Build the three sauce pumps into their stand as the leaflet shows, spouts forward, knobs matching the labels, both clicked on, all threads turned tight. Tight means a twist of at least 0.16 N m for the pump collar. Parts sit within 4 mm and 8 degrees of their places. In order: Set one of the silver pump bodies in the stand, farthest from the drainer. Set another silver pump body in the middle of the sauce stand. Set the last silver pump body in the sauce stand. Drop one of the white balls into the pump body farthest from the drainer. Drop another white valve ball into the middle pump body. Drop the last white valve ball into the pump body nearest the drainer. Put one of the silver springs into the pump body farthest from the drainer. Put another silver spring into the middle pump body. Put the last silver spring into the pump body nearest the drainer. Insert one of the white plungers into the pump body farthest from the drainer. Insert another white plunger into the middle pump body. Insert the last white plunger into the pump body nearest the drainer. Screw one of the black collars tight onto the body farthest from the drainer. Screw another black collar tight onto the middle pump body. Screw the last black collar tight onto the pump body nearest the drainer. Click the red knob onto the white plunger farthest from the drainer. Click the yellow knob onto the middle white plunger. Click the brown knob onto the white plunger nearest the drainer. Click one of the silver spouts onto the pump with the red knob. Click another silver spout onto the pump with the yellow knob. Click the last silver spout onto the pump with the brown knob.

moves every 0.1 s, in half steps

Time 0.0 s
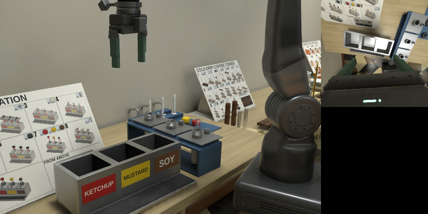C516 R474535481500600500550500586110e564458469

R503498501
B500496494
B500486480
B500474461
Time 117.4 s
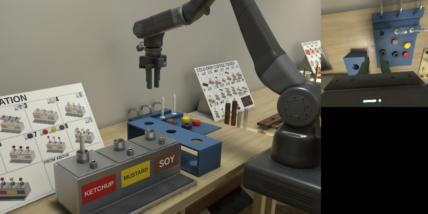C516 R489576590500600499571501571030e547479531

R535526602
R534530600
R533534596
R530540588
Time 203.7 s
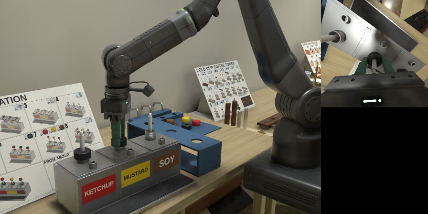C516 R467589475500600500476500403043e541475476

R501502502498610501500
R501502502500610500500
R503502500500610500500
R503502500498612501500
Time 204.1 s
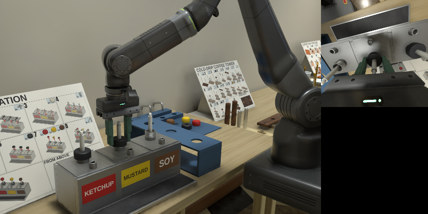C516 R467589475500600500413500451043e541475476

R503502500500612500500
R501502502500610500500
R501502502498610501500
R501502502500612500500
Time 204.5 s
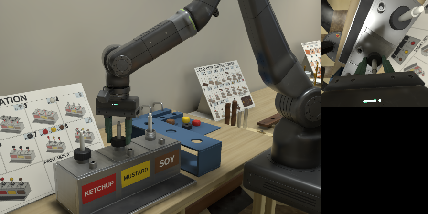C516 R467589475500600500402500521043e541475476

R501502502500612500500
R503502500501610502500
R503502500500610500500
R501502502500612500500
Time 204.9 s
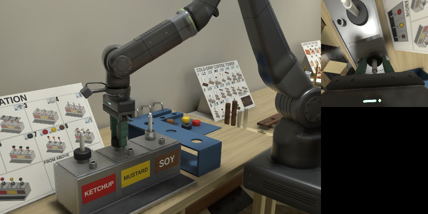C516 R467590475500600500458500591043e541475476

R501502502500612500500
R501502502500610500500
R501502502500610500500
R501502502500612500500
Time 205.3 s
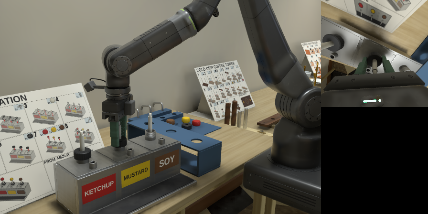C516 R467590475500600500538500593043e541475476

R501502502500612500500
R501502502500610500500
R501502502500610500500
R501502502500612500500
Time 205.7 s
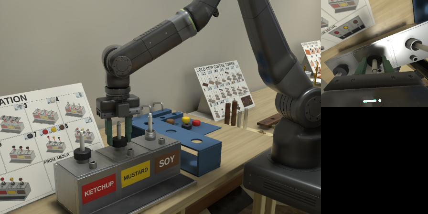C516 R467590475500600500594500535043e541475476

R501502502500612500500
R501502502500610500500
R501500502500610500500
R501500502500612500500
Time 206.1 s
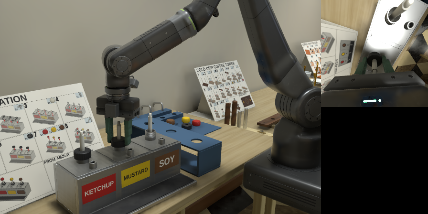C516 R467590475500600500590500455043e541475476

R501500502500612500500
R501500502500586500500
R501500502501542502500
hold
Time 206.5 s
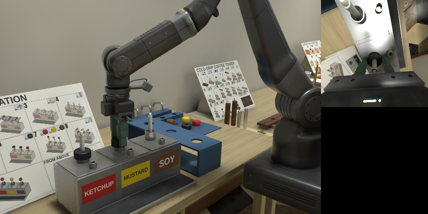C516 R467590475500600500550500413043e541475476

R501500502500502500500
hold
hold
R501500502500498500510
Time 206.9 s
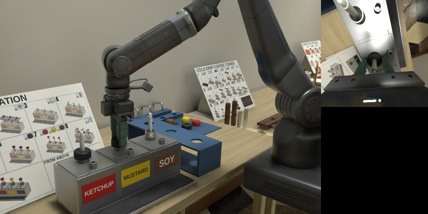C516 R467590475500600500548500412043e541475476

R501500502500498500509
hold
hold
hold
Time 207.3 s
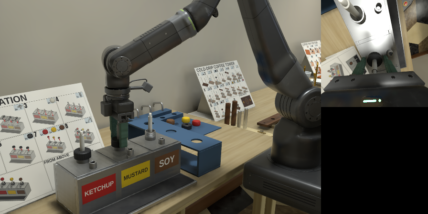C516 R467590475500600500549500413052e541475476

hold
R502498499501476502500
R502498499501434502500
R503498500500404500500
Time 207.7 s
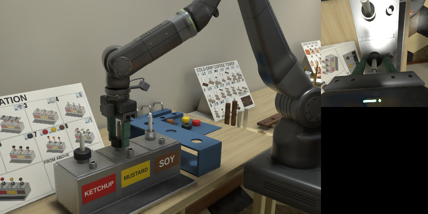C516 R466590474499600501567501426052e541475476

R503498500500394500500
R503496500500392500500
R503496500500392500500
R501498502500392500500
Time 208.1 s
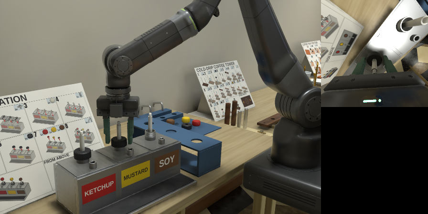C516 R467590474499600500600501505052e541475476

R501498502500390500500
R503498500500390500500
R503498500500392500500
R503498500500392500500
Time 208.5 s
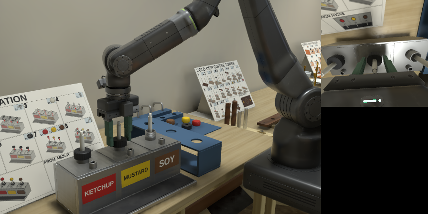C516 R467589475499600500572501569052e541475476

R501498502502392499500
R501498502502392499500
R502500499500392500500
R503500500500416500500
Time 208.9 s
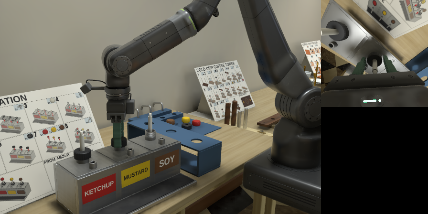C516 R467590475500600500500500600052e541475476

R503498500500458500500
hold
hold
R501498502500500500485
hold
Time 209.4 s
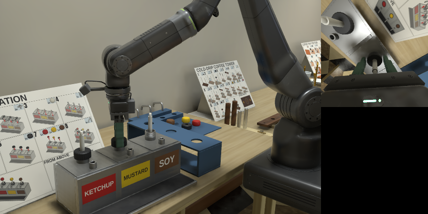C516 R467589475500600500482500598052e541475476

hold
R503500500
hold
hold
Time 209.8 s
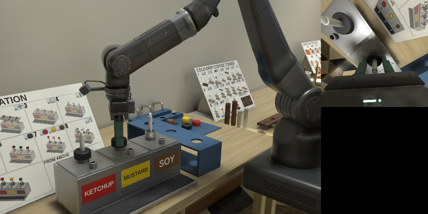C516 R467589475500600500482500598043e541475476

R503500500500524500500
R503502500500562500500
R503502500498590501500
R503504500498600501500
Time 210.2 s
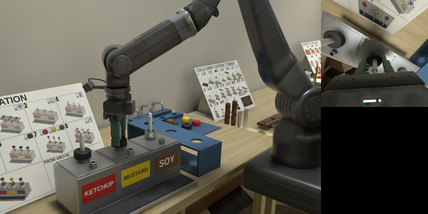C516 R467589475500600500520500598043e541475476

R503504500500602500500
R503504500500600500500
R503506500500598500500
R503506500498594501500
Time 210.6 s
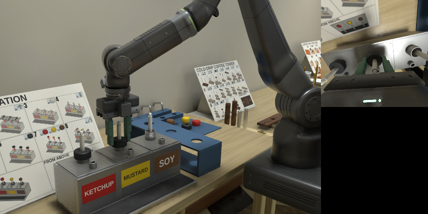C516 R467590475500600500586500552043e541475476

R502506499498588501500
R502506499500586500500
R503506500500582500500
R501506502500578500500
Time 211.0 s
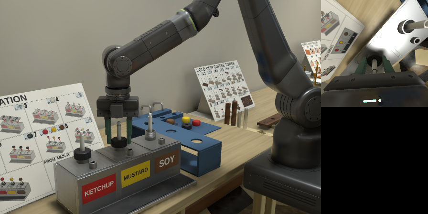C516 R467590474500600500600500501044e541475476

R501504502498562501504
hold
R501502502500512500500
hold
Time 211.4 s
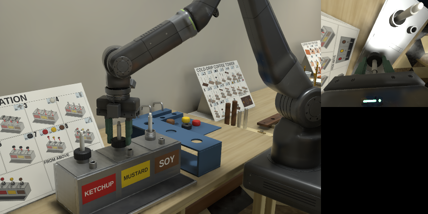C516 R467590475500600500597500476043e541475476

hold
hold
hold
R501498502500500500500
hold
hold
hold
R501498502500500500511
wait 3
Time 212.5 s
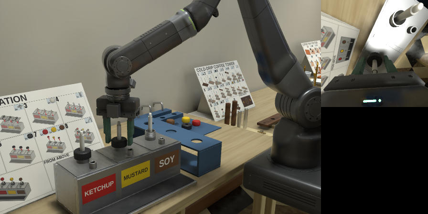C516 R467590475500600500597500475054e541475476

hold
hold
R502484499500504500500
R501464502500502500500
R505436516500492503500
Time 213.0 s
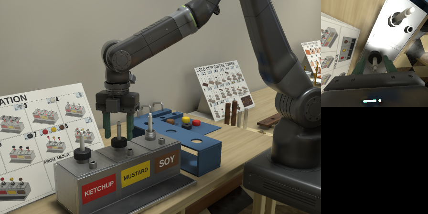C516 R466585475500600500597500475054e542474477

R508422537500482500500
R513434566500466500500
R516460591500452500506
R520482603500446500500
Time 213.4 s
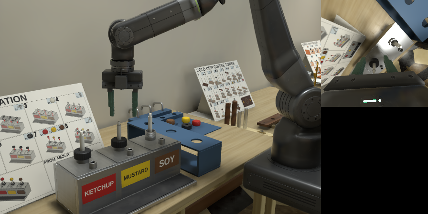C516 R469574488499600500600501498054e550469484

R523496606500444500500
R527508605502442499500
R529514604503442500500
R532518601501442502500
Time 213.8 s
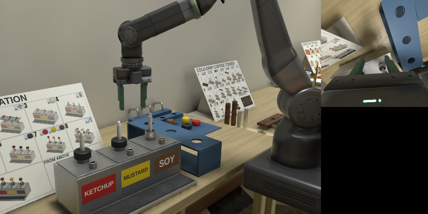C516 R475575513499600500590501544060e551468492

R534522600500442500500
R535524599502442499500
R538526596502442499500
R541528597501442502500
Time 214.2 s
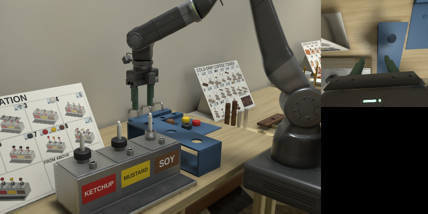C516 R482581534500600499563501577060e551469501

R544530594501444502500
R546532593502444499500
R546534590502444499500
R550534588501444502500
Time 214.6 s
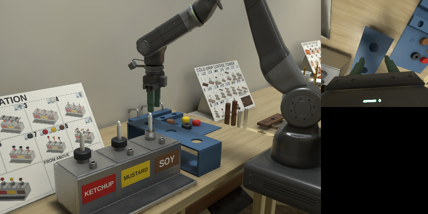C516 R492588554500600499527501596060e550471511

R552534588501444502500
R556536586502444499500
R554536584502444499500
R557536582503444500500
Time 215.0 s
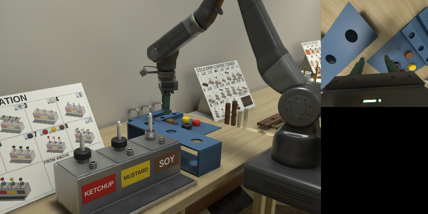C516 R503596573500600499485501599060e550474522

R559536581501446502500
R562538578500446500500
R561540579502448499500
R563540575503462500500
